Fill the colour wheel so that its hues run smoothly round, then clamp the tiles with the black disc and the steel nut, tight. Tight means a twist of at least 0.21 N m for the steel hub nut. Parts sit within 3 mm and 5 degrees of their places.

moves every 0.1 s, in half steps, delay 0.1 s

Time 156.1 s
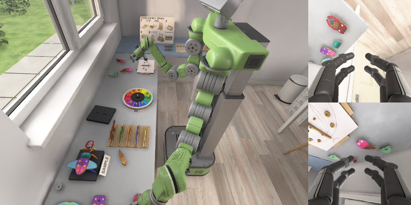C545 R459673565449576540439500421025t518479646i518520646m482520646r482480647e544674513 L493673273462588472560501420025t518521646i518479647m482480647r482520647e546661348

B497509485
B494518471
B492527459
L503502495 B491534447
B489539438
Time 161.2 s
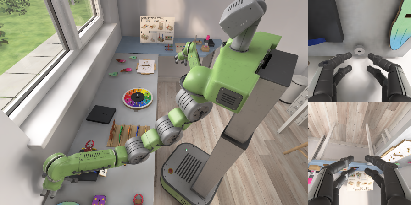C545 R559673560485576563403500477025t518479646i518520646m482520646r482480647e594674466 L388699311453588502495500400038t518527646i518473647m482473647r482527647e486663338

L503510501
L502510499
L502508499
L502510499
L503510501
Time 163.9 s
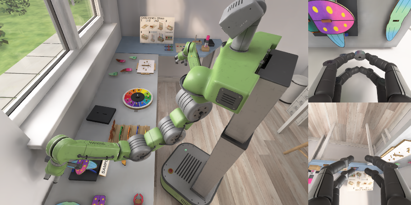C545 R559673560485576563403500477025t518479646i518520646m482520646r482480647e593674466 L397678321452588503493500400020t518518646i518482647m482494642r482506642e489663341

L556498618501510497500
L556500618499510498500
L556500618500512500500
L558500617502512499500
L558500617501510497500
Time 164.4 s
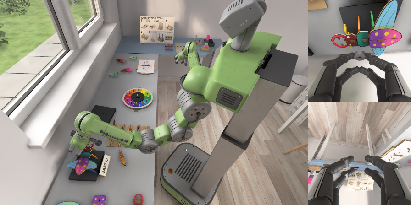C545 R559673560485576563403500477025t518479646i518520646m482520646r482480647e593674466 L411677351453588507485499401020t518518646i518482647m482494642r482506642e500671355

L556500618501510497500
L555500616502510499500
L555500616502512499500
L558500617500512500500
L557500615499510498500
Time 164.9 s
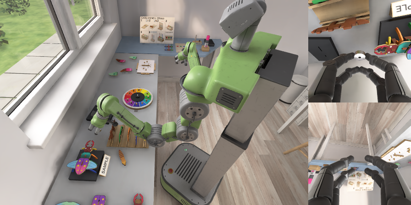C545 R559673560485576563403500477025t518479646i518520646m482520646r482480647e593674466 L426677382454588511476500403020t518518646i518482647m482494642r482506642e510675366

L556500613501510497500t500487495i500520492m500506497r500494497
L554500614502510499500t500485494i500522491m500508496r500492496
L554500614502510499500t500490496i500515494m500502499r500498499
L556500613502512499500t500493497i500510496m500498501r500502501
L556498613502512499500t500492497i500513495m500500501r500501500
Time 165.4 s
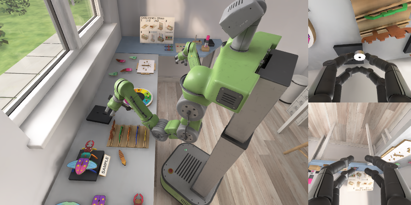C545 R560673560485576563403500477025t518479646i518520646m482520646r482480647e593674466 L440678412455588515468500405020t518518646i518482647m482494642r482506642e517676376

L554498614500510500500t500490496i500515494m500503499r500497499
L554498612500510500500t500488495i500518493m500506497r500494497
L555498611502510499500t500490496i500515494m500503498r500496498
L555498611502510499500t500488496i500517494m500505498r500495498
L555498611502510499500t500487495i500520492m500507497r500493497
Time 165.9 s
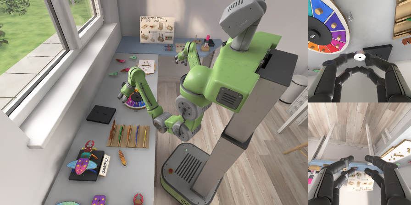C545 R560673560485576563403500477025t518479646i518520646m482520646r482480647e593674466 L455678443457588518459499409021t518518646i518482646m482494642r482506642e520674389

L553500610502510499500t500485494i500522491m500509496r500491496
L549510601503510501500t500484493i500523490m500510495r500490495
L543524588503510501500
L529538559
L515548531502504499500
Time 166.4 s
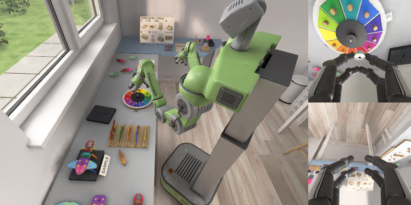C545 R560673560485576563403500477025t518479646i518520646m482520646r482480647e594674466 L468680471458588522452499412020t518518646i518482646m482494642r482506642e523672402

L506548510
L501536502
L499520498t500487495i500520492m500506497r500494497
Lt500492497i500513496m500499500r500501500
Lt500494498i500510497m500498501r500502501
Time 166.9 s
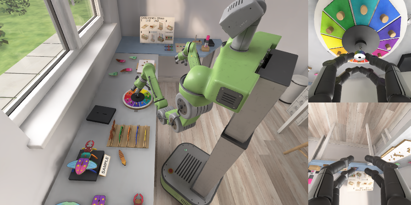C545 R560673560485576563403500477025t518479646i518520646m482520646r482480647e594674466 L470690475459588523451500413020t518518646i518482646m482494642r482506642e525676402

Lm500498501r500502501
hold
hold
L500498494
hold
hold
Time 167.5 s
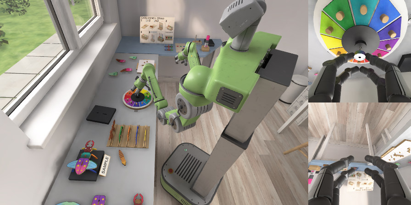C545 R560673560485576563403500477025t518479646i518520646m482520646r482480647e594674466 L470691475459588523450500413021t518519646i518481647m482492643r482508643e525676401

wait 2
L501500497
L501504497
L501504497
L501504497
L501506497
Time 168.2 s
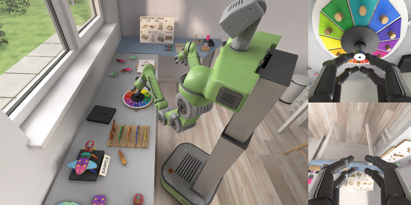C545 R560673560485576563403500477025t518479646i518520646m482520646r482480647e594674466 L470691475459588523450500413021t518519646i518481647m482492643r482508643e525676401

L499508498
L499510498
hold
L500504496
Lt500492497i499512496m500501499r500499499
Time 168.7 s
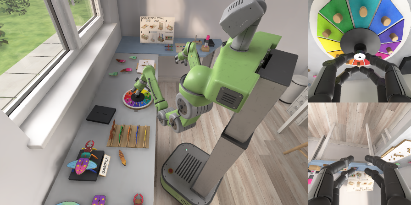C545 R560673560485576563403500477025t518479646i518520646m482520646r482480647e594674466 L470694475459588523450500413021t518519646i518481647m482492643r482508643e525677400

Lt500493498i499511497m500499500r500501500
Lt500491497i499513495m500502499r500498499
Lt500490496i499516494m500504498r500496498
L499500498t500488496i499518493m500507497r500494497
Lt500494498i500510497m500503499r500497499
Lt500501500i500500501m500499501r500501501
Li500499500m500497501r500502501
Lt500502500i500498500m500497500r500503500
Lt500502500i500498499m500496500r500504500
Lt500503500i500498500m500496500r500504500
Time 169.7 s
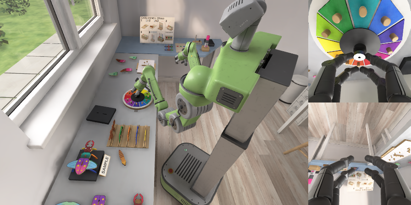C545 R560673560485576563403500477025t518479646i518520646m482520646r482480647e594674466 L470694475459588523451500413025t518520646i518479647m482491643r482508643e525677400

Lt500508500i500492500m500487502r500514502
Lt500506500i500494500m500486503r500515503
Lt500505500m500487503r500514503
Lm500491502
Lr500504501
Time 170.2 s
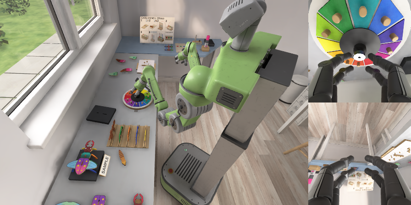C545 R560673560485576563403500477025t518479646i518520646m482520646r482480647e594674466 L470694475459588523450500413039t518527646i518472647m482476646r482524646e525677400

Lr500502501
hold
L501496497r500501500
L501496497498500496500
L499498498494500492500
L497500499491500484500
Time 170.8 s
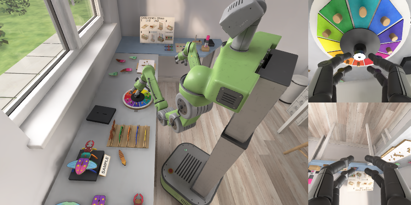C545 R560673560485576563403500477025t518479646i518520646m482520646r482480647e594674466 L470694475460589522450500413040t518528646i518472647m482473646r482527646e525677401

L496502502487500475500
L494502502483500470500
L494500500482500467500
L496502500482500467500
L496502500483500470500
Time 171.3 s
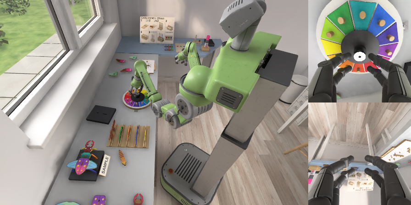C545 R560673560485576563403500477025t518479646i518520646m482520646r482480647e594674466 L469695475483598509451500413040t518528646i518472647m482473646r482528646e517668408

L497502499488500477500
L497500499491500484500
L499500498495500489500
hold
hold
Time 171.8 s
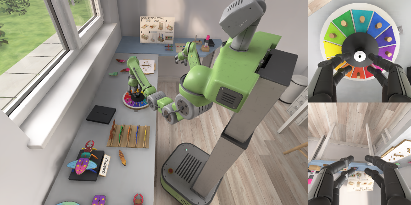C545 R560673560485576563403500477025t518479646i518520646m482520646r482480647e594674466 L469696476500600500450500413040t518528646i518472647m482473646r482528646e510658414

Re498502501 L499498492500474500500t500498500i500502500m500502500r500498500e500492496
Re499504503 L499498487500444500500i500505499m500504499r500496499e501494493
L497500484501416502500t500491498i500514496m500513497r500486497
L499500481501396502500t500499500i500503500m500502500r500498500
L503498481500384500500t500493499i500510498m500509498r500490498
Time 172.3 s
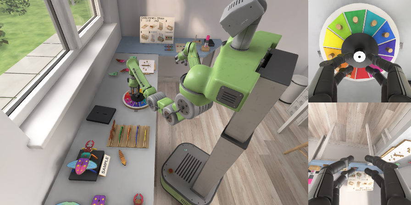C545 R560673560485576563403500477025t518479646i518520646m482520646r482480647e593674467 L469696473500600500493500400028t518523645i518479645m482479645r482520645e510658413

L507498480500382500500t500503502i500494502m500494502r500506502
L509498481500382500500t500503501i500495501
R501498497 L510498483500386500500t500500501i500497501m500499502r500501502
L512498486500404500500t500492500m500507500r500496500
L511498491500428500500t500489500i500500501m500511500r500490500
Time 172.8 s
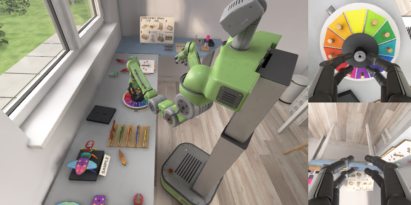C545 R560673560485576563403500477025t518479646i518520646m482520646r482480647e593674467 L470696469500600500583500444031t518523647i518476647m482477647r482522647e511661410

L507498495500460500500t500488496i500519494m500517494r500482494
L502498499500484500500t500478489i500536483m500530484r500468483
Lt500470482i500544473m500536475r500462474
L500498500t500472484i500540477m500526482r500473482
L499496498502506499500t501467482i500542475m500529481r500471481
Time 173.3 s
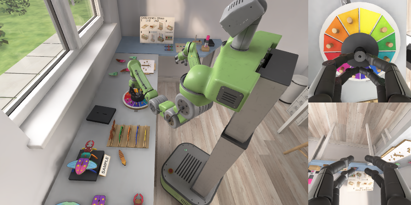C545 R560673560485576563403500477025t518479646i518520646m482520646r482480647e593674467 L472696469500600499595500467019t518518646i518482645m482495641r482505641e512661409

Re498502501 L496496500502526499500i500543474r500470480e499488498
L493496503501552502500t501468482m500530481
L490496506501582502500m500530480
L489496511500604500500
L491496515500614500500t499469483i500542474m500529480r500471480
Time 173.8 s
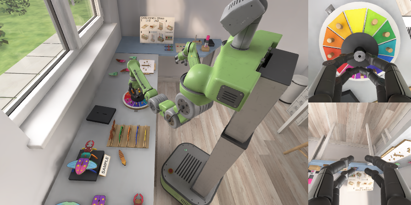C545 R560673560485576563403500477025t518479646i518520646m482520646r482480647e593674467 L470696470500600499572500430019t519517646i518482646m482495642r482504642e512658409

L494498516502616499500t499470484i500542475m500528481r500472481
L498496516502616499500
L502496514500616500500i500541476m500527482
L506498515500614500500
L508498514500614500500r500473482
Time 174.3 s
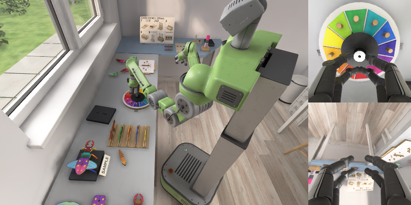C545 R560673560485576563403500477025t518479646i518520646m482520646r482480647e593674467 L469696474500600500476500403019t518517646i518482646m482495642r482505642e510653412

L511496511500614500500t501471484
L515498509500616500500
L518498506500616500500
L518498501500614500500
L518498497500614500500
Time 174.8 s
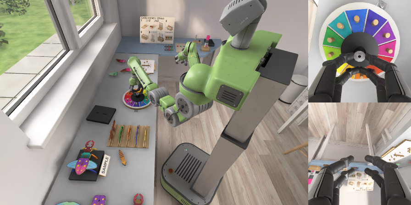C545 R560673560485576563403500477025t518479646i518520646m482520646r482480647e593674467 L472696478500600500404500471019t519517646i518482646m482495642r482505642e512649413

L518498492498614501500
L517498489498614501500
L516498487500614500500t499471485i501540477m500526483
L513498484500614500500
L509498481500614500500
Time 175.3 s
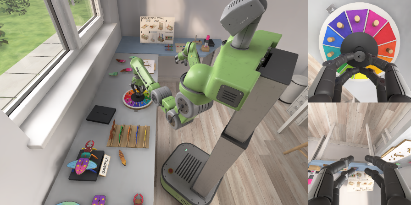C545 R560673560485576563403500477025t518479646i518520646m482520646r482480647e593674467 L476696477500600500426500567019t518517646i518482646m482495642r482505642e515646411

L506498478498614501500
L501498478498614501500
L498498479500614500500
L495498478500614500500e501496487
Re499502503 L491498480500614500500i501540477r500474483e500496489
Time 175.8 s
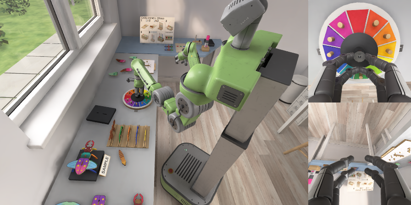C545 R560673560485576563403500477025t518479646i518520646m482520646r482480647e593674467 L478696472500600500520500598019t518517646i518482646m482495642r482505642e517642407

L488498481500610500500t501478490i501531485m500520488r500480488e497500493
L488498486501594502500t500492498i500512497m500507497r500493497
L489498489501572502500t500501500i500499500m500499500r500500501
L493498494500540500500i500499500r500501500
Lt500501499i500498499m500499499r500501499
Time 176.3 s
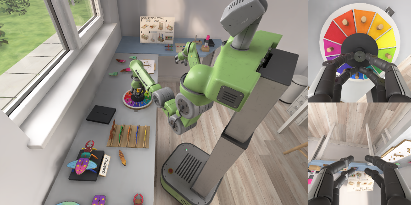C545 R560673560485576563403500477025t518479646i518520646m482520646r482480647e593675467 L476696469500600500586500552023t518519647i518481646m482493642r482506643e517642404

Lt500501499i500498499m500499499r500502499
Lt500505500i500495500m500492501r500508501
Lt500507500i500494501m500487503r500514503
Li500496501m500486504r500514504
Lt500502500m500489503r500511503
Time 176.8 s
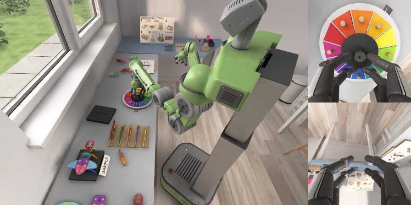C545 R560673560485576563403500477025t518479646i518520646m482520646r482480647e593675467 L475696469500600500587500550034t518525646i518475646m482484644r482516644e517641404

L501498497500494500500m500493502r500507502
L504498498501472502500
L508498503501444502500
L509498507500414500500
L509498511500392500500r500501500
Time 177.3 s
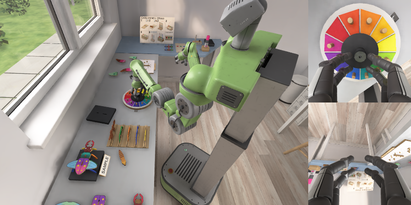C545 R560673560485576563403500477025t518479646i518520646m482520646r482480647e593675467 L476696470500600500569500572036t518526646i518475647m482475646r482524647e517643404

L508500514500382500500
L504500516500380500500m500499500
L500498515500380500500
L497498514501382502500
L495498513503382501500
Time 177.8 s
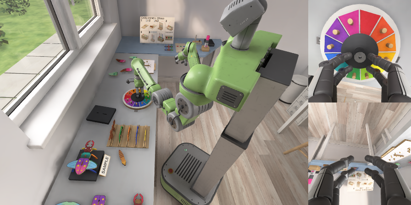C545 R560673560485576563403500477025t518479646i518520646m482520646r482480647e593675467 L477696474500600499481501598036t518526646i518475647m482475646r482525647e516647409

L490498513503380501500
L486498508500380500500
L484498504500382500500
L484498503503382501500
L482498499503380501500
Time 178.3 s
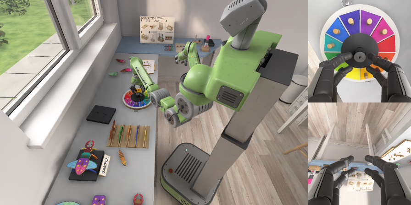C545 R560673560485576563403500477025t518479646i518520646m482520646r482480647e593675467 L474696477500600500402500520036t518526646i518475647m482475646r482525647e513651413

L482498494500380500500
L483498490500382500500
L486500487500382500500
L489500483502380499500
L492498482503380501500
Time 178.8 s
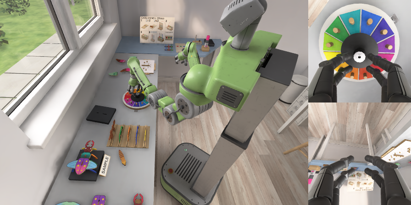C545 R560673560485576563403500477025t518479646i518520646m482520646r482480647e593675467 L470696476500600499436499423036t518526646i518475647m482475646r482525647e511655414

L494498481501382502500
L499498481500382500500
L502498480500382500500
L507498480500382500500
L510498483500382500500
